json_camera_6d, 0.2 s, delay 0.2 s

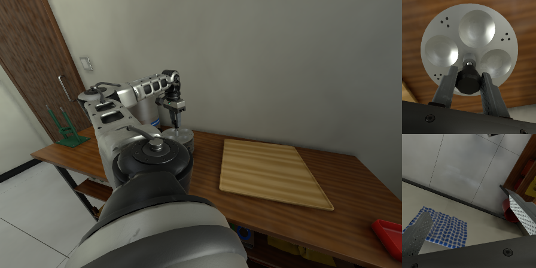R 360 150 -311, 0 86 51, -31 -49 82, 110. L -124 -55 667, 1 85 52, -73 -35 59, 32. Base. Head 72 31. Camera 483, 0 -86 -51
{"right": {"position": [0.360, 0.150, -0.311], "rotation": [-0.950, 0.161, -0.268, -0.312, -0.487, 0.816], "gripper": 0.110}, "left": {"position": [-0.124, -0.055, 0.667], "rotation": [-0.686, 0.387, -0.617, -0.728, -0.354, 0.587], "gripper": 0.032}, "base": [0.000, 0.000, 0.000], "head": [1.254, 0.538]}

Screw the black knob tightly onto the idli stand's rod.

{"right": {"position": [0.360, 0.147, -0.309], "rotation": [-0.950, 0.160, -0.268, -0.313, -0.484, 0.817], "gripper": 0.110}, "left": {"position": [-0.125, -0.058, 0.664], "rotation": [-0.687, 0.369, -0.626, -0.727, -0.350, 0.591], "gripper": 0.023}, "base": [0.000, 0.000, 0.000], "head": [1.251, 0.538]}
